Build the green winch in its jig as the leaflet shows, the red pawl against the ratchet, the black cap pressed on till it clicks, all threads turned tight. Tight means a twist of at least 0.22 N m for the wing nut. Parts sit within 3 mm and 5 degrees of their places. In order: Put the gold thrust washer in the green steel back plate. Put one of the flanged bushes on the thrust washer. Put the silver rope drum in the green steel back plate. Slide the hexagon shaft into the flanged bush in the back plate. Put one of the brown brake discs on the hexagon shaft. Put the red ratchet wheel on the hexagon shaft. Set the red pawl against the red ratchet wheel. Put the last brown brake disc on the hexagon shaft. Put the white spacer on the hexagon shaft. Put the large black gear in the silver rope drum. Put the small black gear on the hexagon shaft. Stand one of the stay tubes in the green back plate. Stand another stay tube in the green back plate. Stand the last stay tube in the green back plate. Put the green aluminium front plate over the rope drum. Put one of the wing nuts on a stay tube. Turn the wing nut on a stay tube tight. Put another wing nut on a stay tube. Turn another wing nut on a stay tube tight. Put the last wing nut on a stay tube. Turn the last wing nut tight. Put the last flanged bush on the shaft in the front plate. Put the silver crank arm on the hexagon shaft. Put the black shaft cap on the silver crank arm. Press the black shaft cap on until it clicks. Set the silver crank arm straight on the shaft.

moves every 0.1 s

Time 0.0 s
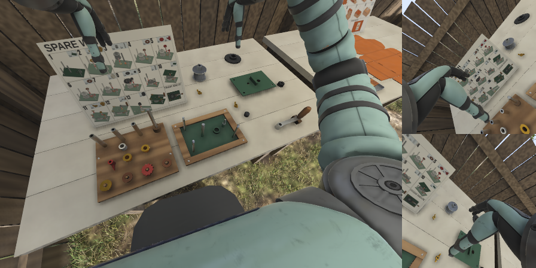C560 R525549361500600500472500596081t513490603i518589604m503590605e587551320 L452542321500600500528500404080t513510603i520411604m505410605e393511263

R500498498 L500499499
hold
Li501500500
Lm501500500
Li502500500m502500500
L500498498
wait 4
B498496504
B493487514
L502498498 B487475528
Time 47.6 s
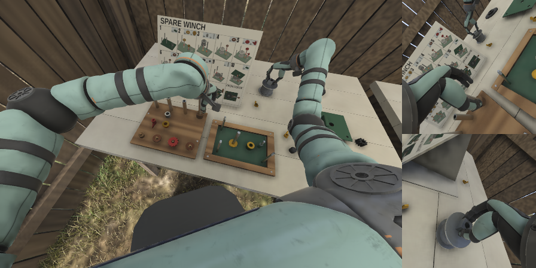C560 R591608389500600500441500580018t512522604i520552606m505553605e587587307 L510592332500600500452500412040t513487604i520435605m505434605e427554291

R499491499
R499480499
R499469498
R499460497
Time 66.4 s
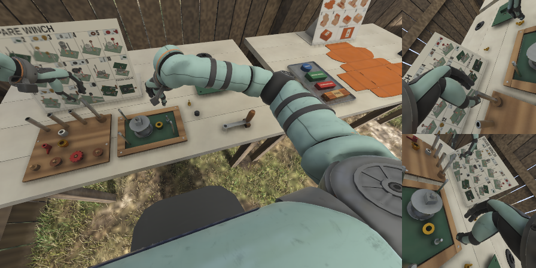C560 R467593339499600506421496561037t512514604i520564605m505564605e559564324 L399586335500600500475500403026t513480605i520442606m505441605e373548242

R522498514499483499500
R522498514498483499500
R521499514498483499500
R521499514499483499500
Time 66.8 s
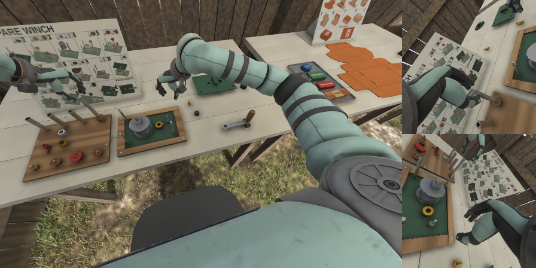C560 R476593346499600503408498539037t512514604i520564605m505564605e569565323 L399586335500600500475500403026t513480605i520442606m505441605e373548242

R521498514499483499500
R520499513499484499500
R519500512499485499500
R515502510499488499500
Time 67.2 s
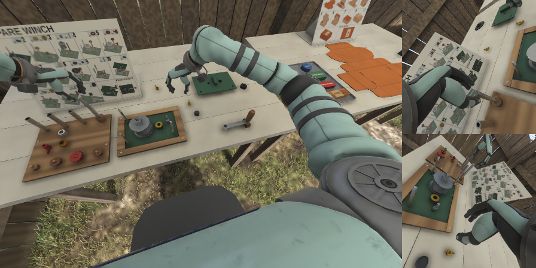C560 R484593352499600501401499515037t512514604i520564605m505564605e573565322 L399586335500600500475500403026t513480605i520442606m505441605e373548242

R511505507499491499500
R506506503500495499500
R503505500500498500500
R502502499500499500500
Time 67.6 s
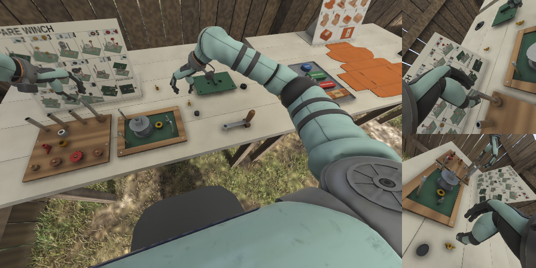C560 R487596354500600500400500506037t512514604i520564605m505564605e574566321 L399586335500600500475500403026t513480605i520442606m505441605e373548242

R501499499
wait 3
L501498499
R500499499
R500499500
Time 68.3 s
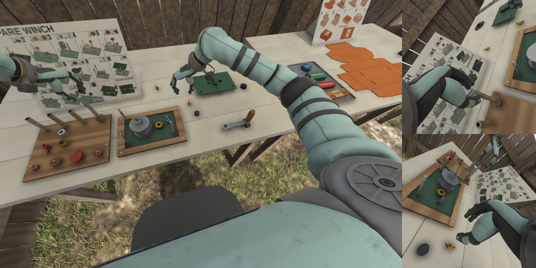C560 R487596354500600500400500506037t512514604i520564605m505564605e574566322 L399586335500600500475500403026t513480605i520442606m505441605e373548242

hold
hold
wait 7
L500499499
hold
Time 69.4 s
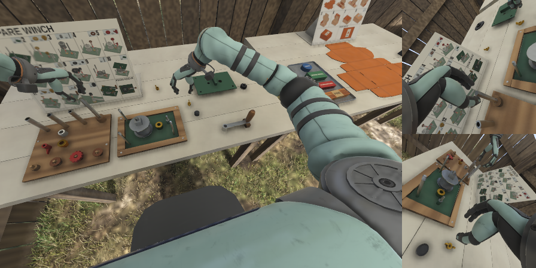C560 R487596354500600500400500506037t512514604i520564605m505564605e573566322 L399586335500600500475500403026t513480605i520442606m505441605e373548242

hold
hold
L501503499500499500500
L501510500
L501518500500499500500
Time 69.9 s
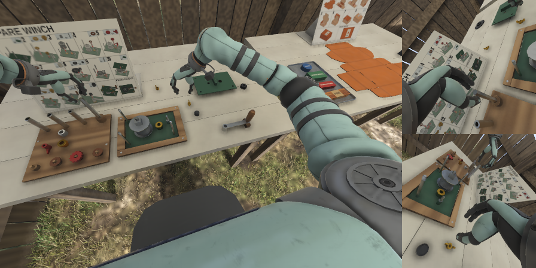C560 R487596354500600500400500506037t512514604i520564605m505564605e573566322 L399588335500600500476500403026t513480605i520442606m505441605e373549242

L501522499
L501516499
L501508499
L501503499
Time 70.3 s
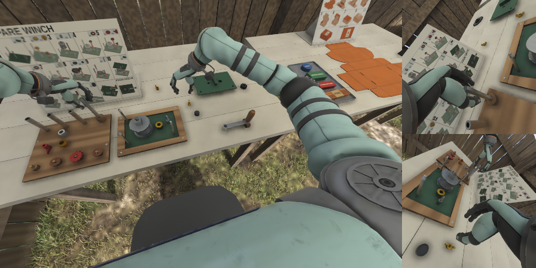C560 R487596354500600500400500506037t512514604i520564605m505564605e573566322 L399596335500600500477500403026t513480605i520442606m505441605e373553242

hold
hold
hold
Lt500494500i500506500m500505500
hold
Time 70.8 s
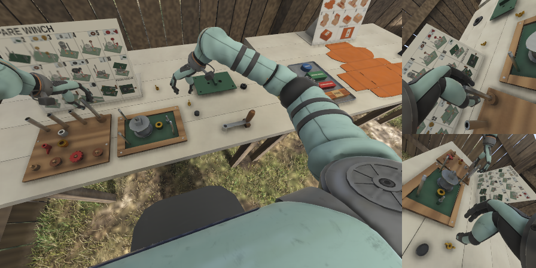C560 R487596354500600500400500506037t512514604i520564605m505564605e573566322 L399596335500600500477500403021t513478605i520444606m505444605e373553242

Li500506500m500505500
Lt500495500i500506500m500505500
Lt500496500i500506500m500505500
Lt500495500i500506500m500505500
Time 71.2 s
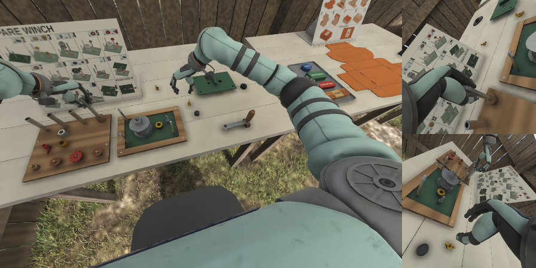C560 R487596354500600500400500506037t512514604i520564605m505564605e573566322 L399596335500600500477500403009t513472605i520451606m505450605e373553242

Lt500495500i500507500m500505500
Lt500500499i500501499
Lt500494498i499504498m500502498
Lt501488496i498505497m500504497
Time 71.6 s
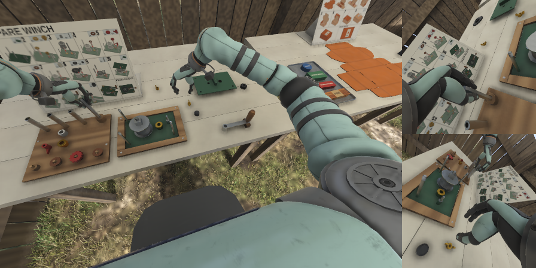C560 R487596354500600500400500506037t512514604i520564605m505564605e573566322 L399596335500600500477500403006t513472605i520454606m505452605e373553242

Lt501486496
Lt501490497
hold
Li499505498
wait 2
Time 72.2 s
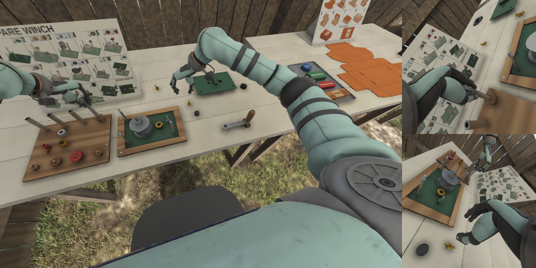C560 R487596354500600500400500506037t512514604i520564605m505564605e573566322 L399596335500600500477500403005t513470604i520454605m506451605e373553242

L501494499
L501489499
L501481499
L502475500
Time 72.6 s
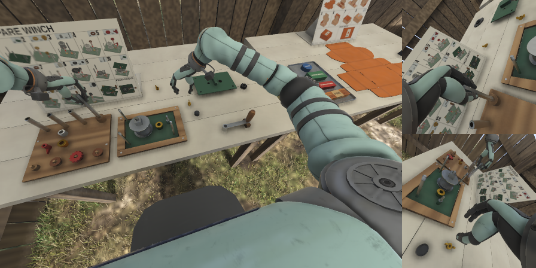C560 R487596354500600500400500506037t512514604i520564605m505564605e574566321 L399591335500600500477500403005t513470604i520454605m506451605e373551242

L504478502t501490496i499506498m499505497
L507484507t502488496m499506497
L513491515t502487495
L519496522i498507498
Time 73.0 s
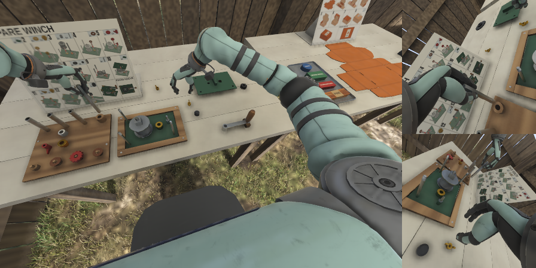C560 R487596354500600500400500506037t512514604i520564605m505564605e573566322 L403586340500600500477500403004t513469604i520454605m505452605e375549247

L527497525501500500500
L533498525i498507497m500507497
L536498521
R501498498 L537498516
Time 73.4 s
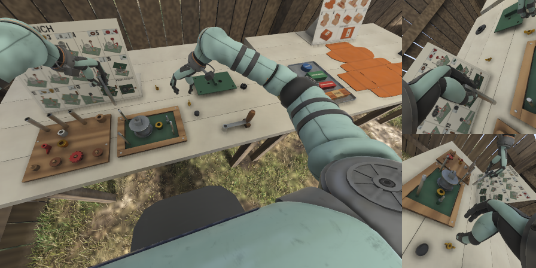C560 R487596354500600500400500506037t512514604i520564605m505564605e573566321 L417586351500600500477500403004t513469604i520454605m505452605e381551259

L538497508
L539497501500501500500
L540497493
L540498487
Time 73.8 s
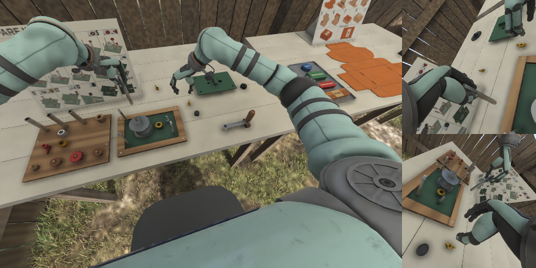C560 R487596354500600500400500506037t512514604i520564605m505564605e573566321 L434586350500600500476500403004t513469604i520454605m505452605e387551266

L541498479
L541498472
L539498467
L537498465500501499500
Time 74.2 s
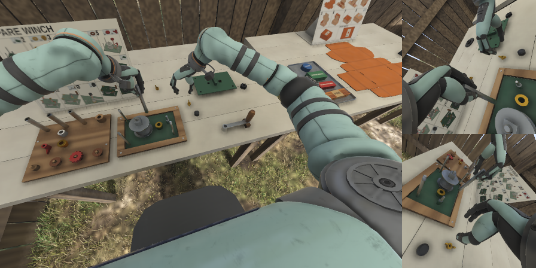C560 R487596354500600500400500506037t512514604i520564605m505564605e573566321 L451586339500600500476500403004t513469604i520454605m505452605e388549268

L531498468
L524498473
L515499481
L509500488
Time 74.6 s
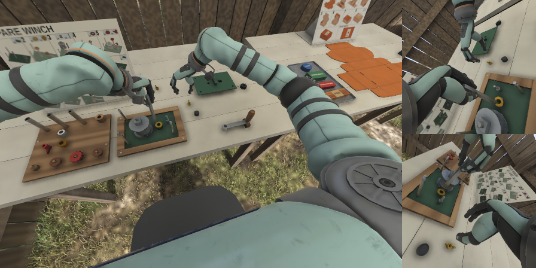C560 R487596354500600500400500506037t512514604i520564605m505564605e573566321 L460586329500600501475501403004t513469604i520454605m505452605e389548270

L504504494
L501508498
L500508499
L500506499
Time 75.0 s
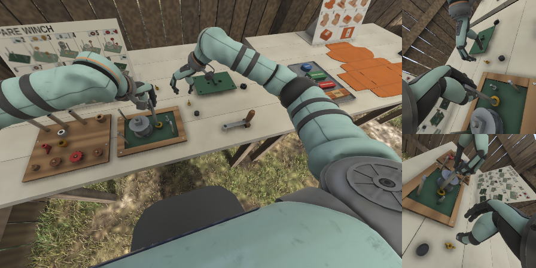C560 R487596354500600500400500506037t512514604i520564605m505564605e573566321 L461590328500600500475500403004t513469604i520454605m505452605e390550270

hold
L500499499
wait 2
Lt501489496
hold
L499498498
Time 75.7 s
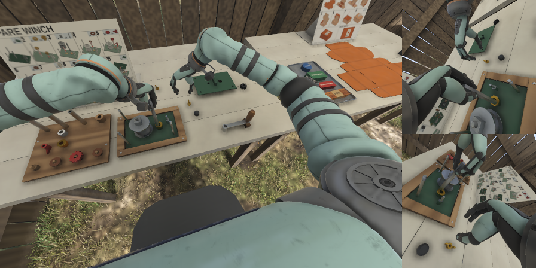C560 R487596354500600500400500506037t512514604i520564605m505564605e573566321 L461590328500600500475500403004t513469604i520454605m505452605e390551270

hold
hold
hold
L500498499502500500500
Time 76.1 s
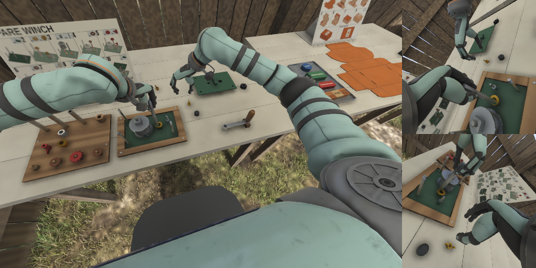C560 R487596354500600500400500506037t512514604i520564605m505564605e573566321 L461590328500600500475500403004t513469604i520454605m505452605e389551269

L500498498505500499500
L500498497506500499500
L500498497505499499500
L501498498503499499500
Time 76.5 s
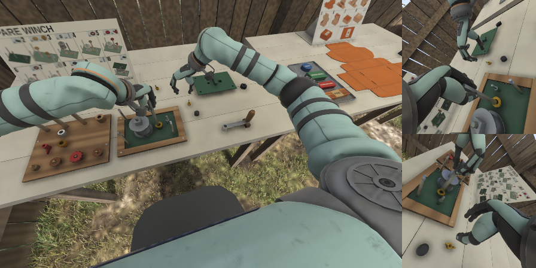C560 R487596354500600500400500506037t512514604i520564605m505564605e573566321 L461590328502600508476508403004t513469604i520454605m505452605e388553268

hold
hold
hold
L501501499500499500500
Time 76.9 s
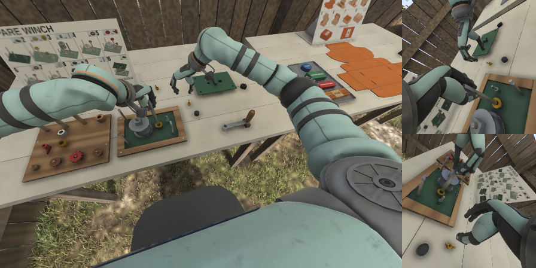C560 R487596354500600500400500506037t512514604i520564605m505564605e573566321 L461590328502600509476509403004t513469604i520454605m505452605e388553267

L501504500500498500500
L501504500
L500503499
L500503499
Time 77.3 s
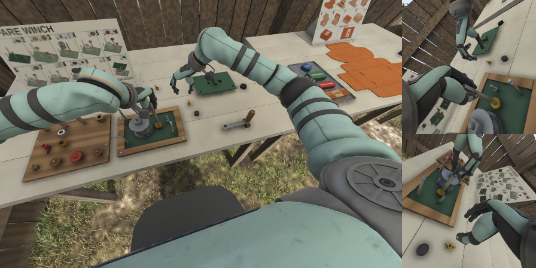C560 R487596354500600500400500506037t512514604i520564605m505564605e573566321 L461593328502600508478509403004t513469604i520454605m505452605e388555268

L500503499
L500502498
hold
hold
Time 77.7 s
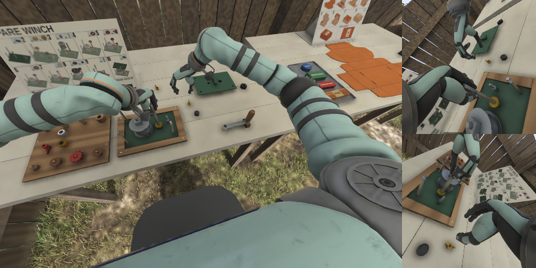C560 R487596354500600500400500506037t512514604i520564605m505564605e573566321 L461594328502600508478509403004t513469604i520454605m505452605e388556268

hold
L500502499
L500506499
L500506499
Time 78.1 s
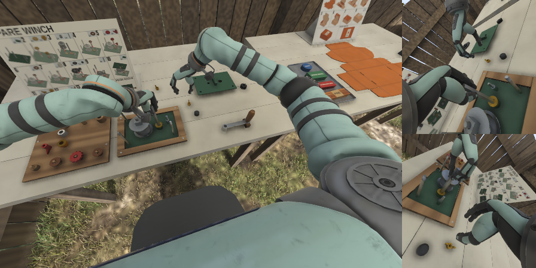C560 R487596354500600500400500506037t512514604i520564605m505564605e573566321 L461596328502600508478509403004t513469604i520454605m505452605e388557267

L500504499
hold
L500499498
hold
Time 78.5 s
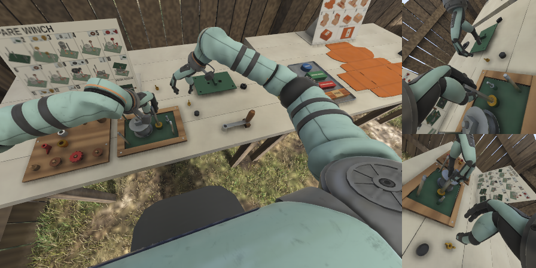C560 R487596354500600500400500506037t512514604i520564605m505564605e573566321 L461597328502600508478509403004t513469604i520454605m505452605e388558267

hold
Lt501492497i499506498m500506497
Lt500497499i500502499m500502499
Lt500501500i500499500m500499500
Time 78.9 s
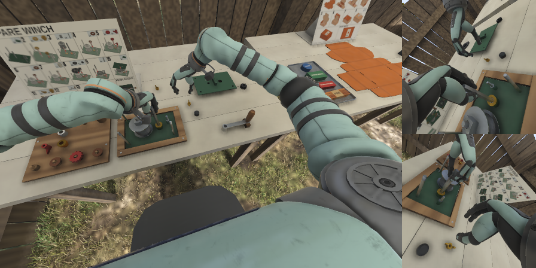C560 R487596354500600500400500506037t512514604i520564605m505564605e573566321 L461597328502600508478509403005t513470604i521454605m506451605e388558267

Lt500501500i499498500m500498500
Lt500502500i499498500m500498500
Lt500502500i500498500m500498500
Lt500506500i500493500m500494500
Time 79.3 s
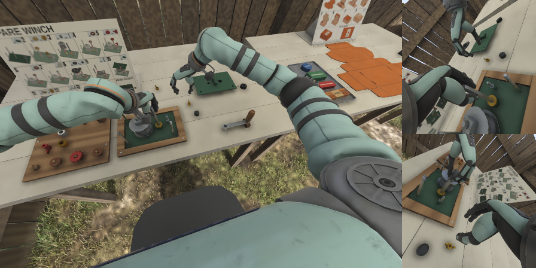C560 R487596354500600500400500506037t512514604i520564605m505564605e573566321 L461597328502600508478509403010t512473604i520451605m506449605e388558267

Lt500511500i500487500m500489500
Lt500515500i500483500m500485500
hold
hold
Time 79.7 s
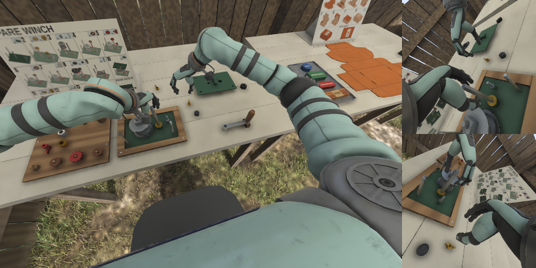C560 R487596354500600500400500506037t512514604i520564605m505564605e573566321 L461597328502600508478509403040t512487604i520434605m506434605e388558267

hold
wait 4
L500498499
L500494499
L500488499
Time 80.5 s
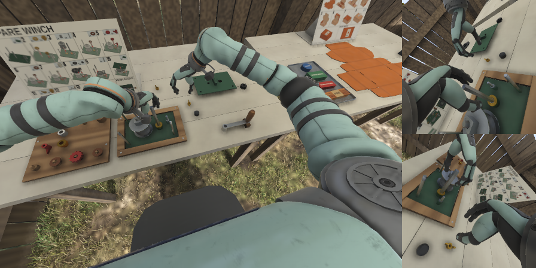C560 R487596354500600500400500506037t512514604i520564605m505564605e573566321 L461597328502600508478509403043t512489604i520433605m506433605e388557267

L501477499
L500469499
L498471497
L494477494500499500500
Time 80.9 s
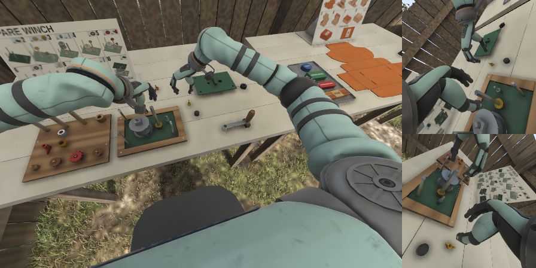C560 R487596354500600500400500506037t512514604i520564605m505564605e573566321 L460586328502600509478509403043t512489604i520433605m506433605e388550268

L484486489
L474495483499499500500
L464498477498499501500
L458499473497498501500
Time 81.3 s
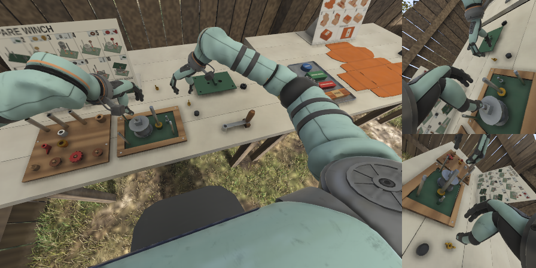C560 R487596354500600500400500506037t512514604i520564605m505564605e573566321 L450583321501600507480508402043t512489604i520433605m506433605e380546257

L455502472
L455506471497498500500
L458514473497498501500
L461523475498498501500
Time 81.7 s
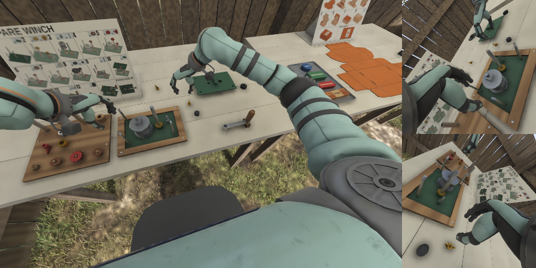C560 R487596354500600500400500506037t512514604i520564605m505564605e573566322 L430586309501600504482504402043t512489604i520433605m506433605e370542234

L463530477498498501500
L466533478498499500500
L470535481498499500500
L475536484498499501500
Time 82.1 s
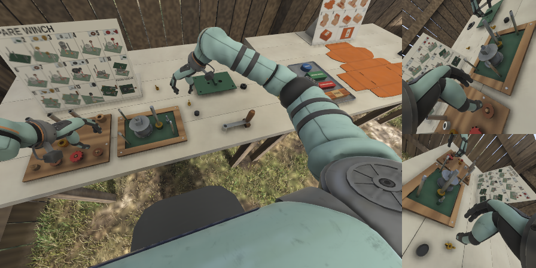C560 R487596354500600500400500506037t512514604i520564605m505564605e573566322 L415601300501600502484502401043t512489604i520433605m506433605e369540218

L484531489
L492523494
L498514497500499500500
L500506499
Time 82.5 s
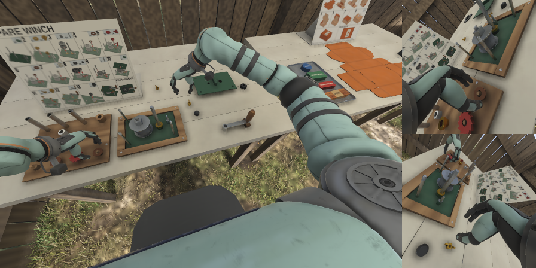C560 R487596354500600500400500506037t512514604i520564605m505564605e573566322 L410612297500600501485501401043t512489604i520433605m506433605e368543215

L501501500
hold
hold
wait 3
L502498499
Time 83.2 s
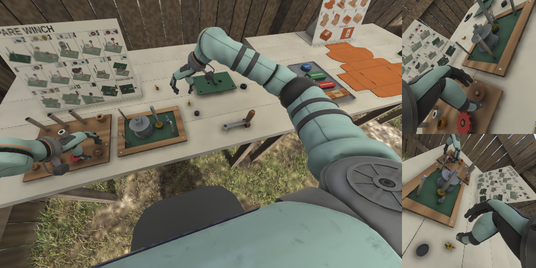C560 R487596354500600500400500506037t512514604i520564605m505564605e573566322 L410613297500600501486501401043t512489604i520433605m506433605e368544215

hold
hold
hold
L501504499
L501509498
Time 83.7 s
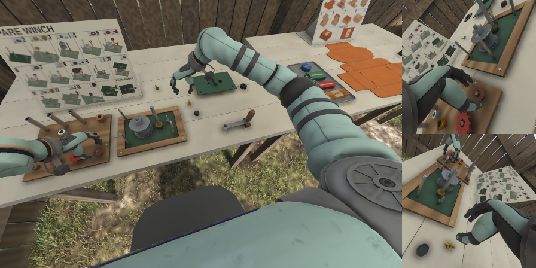C560 R487596354500600500400500506037t512514604i520564605m505564605e573566322 L410614297500600501485501401043t512489604i520433605m506433605e368545215

L501510498
L501508499
hold
L501500500
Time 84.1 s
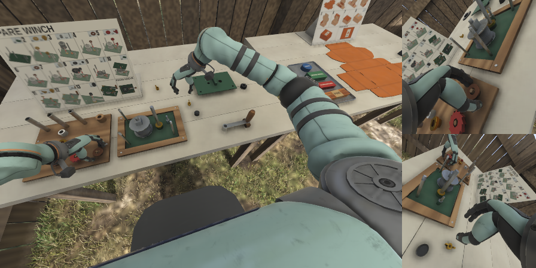C560 R487596354500600500400500506037t512514604i520564605m505564605e573566322 L410618297500600501485501401043t512489604i520433605m506433605e368547216

hold
hold
Lt500497500i500503500m500503500
Lt500494500i500505500m500505500
Li500505500m500505500
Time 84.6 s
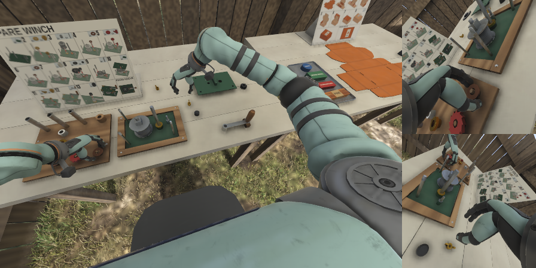C560 R487596354500600500400500506037t512514604i520564605m505564605e573566322 L410618297500600501485501401038t512486604i520435605m506435605e368547216

Li500505500m500505500
Lt500497500i500506500m500505500
Lt500497500i500506500m500505500
Lt500502500i500506500m500503500
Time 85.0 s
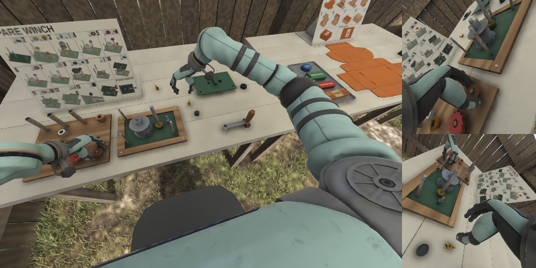C560 R487596354500600500400500506037t512514604i520564605m505564605e573566322 L410618297500600501485501401030t512483604i521441606m506440605e368547216

Lt501497500i499501500m500501500
Lt501492499i499502499m500502499
Lt501487498i499503499m500503499
hold
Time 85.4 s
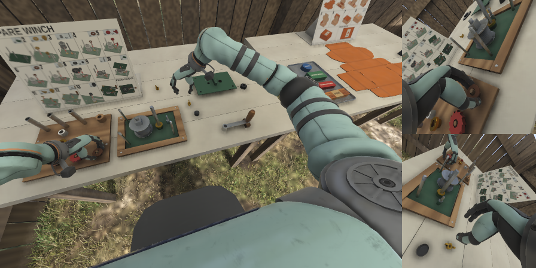C560 R487596354500600500400500506037t512514604i520564605m505564605e573566322 L410618297500600501485501401028t513482604i520441606m506441605e368547216

Lt501488498i499507499m500506498
Lt501489498
hold
hold
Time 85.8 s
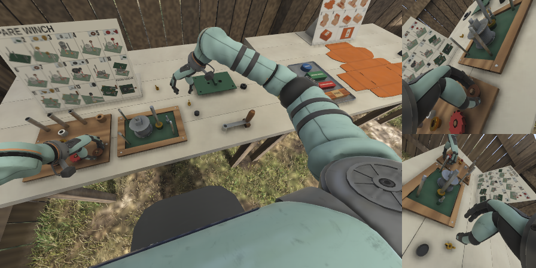C560 R487596354500600500400500506037t512514604i520564605m505564605e573566322 L410618297500600501485501401028t513482604i520442606m506441605e368547216

L501495499
L501488499
L502476500
L505466501
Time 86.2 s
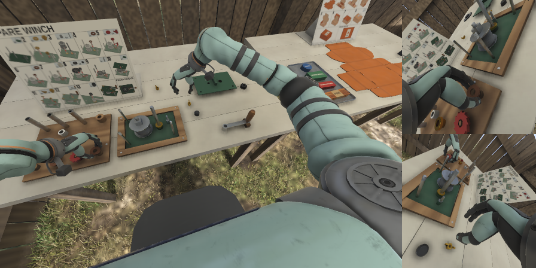C560 R487596354500600500400500506037t512514604i520564605m505564605e573566322 L410613297500600501486501401028t513482604i520442606m506441605e368544215

L513460506
L522457512499499500500
L529459517
L533463520500499500500
